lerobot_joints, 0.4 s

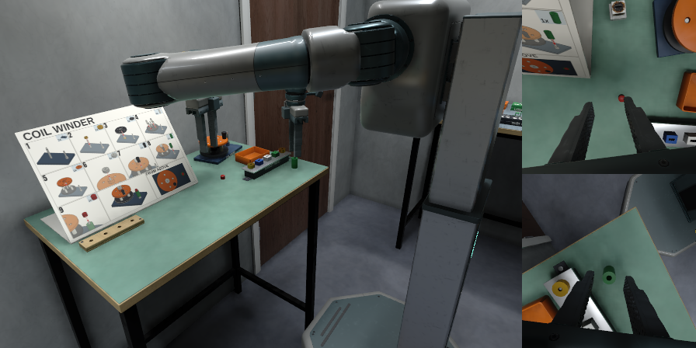R joints 70 22 -88 128 -108 97 56, 406 -39 65, 0 0 -100, -75 66 0, 45. L joints 84 41 -89 108 -96 89 -104, 582 203 126, 0 0 -100, 17 -99 0, 46. Torso joints 776. Base. Camera -195 936 514, 55 -71 -43, -80 -60 -3
{"right_j1.pos": 70.2, "right_j2.pos": 22.4, "right_j3.pos": -87.9, "right_j4.pos": 128.4, "right_j5.pos": -108.1, "right_j6.pos": 96.9, "right_j7.pos": 55.5, "right_grip.pos": 35, "left_j1.pos": 83.9, "left_j2.pos": 41.4, "left_j3.pos": -88.6, "left_j4.pos": 107.8, "left_j5.pos": -95.6, "left_j6.pos": 88.7, "left_j7.pos": -103.9, "left_grip.pos": 36, "t1.pos": 776.1, "forward.pos": 0.0, "left.pos": 0.0, "turn_left.pos": 0.0}

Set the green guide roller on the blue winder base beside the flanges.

{"right_j1.pos": 68.9, "right_j2.pos": 22.6, "right_j3.pos": -88.9, "right_j4.pos": 127.7, "right_j5.pos": -110.1, "right_j6.pos": 96.1, "right_j7.pos": 54.8, "right_grip.pos": 35, "left_j1.pos": 83.9, "left_j2.pos": 41.3, "left_j3.pos": -88.5, "left_j4.pos": 107.5, "left_j5.pos": -95.3, "left_j6.pos": 88.7, "left_j7.pos": -104.1, "left_grip.pos": 36, "t1.pos": 776.1, "forward.pos": 0.0, "left.pos": 0.0, "turn_left.pos": 0.0}
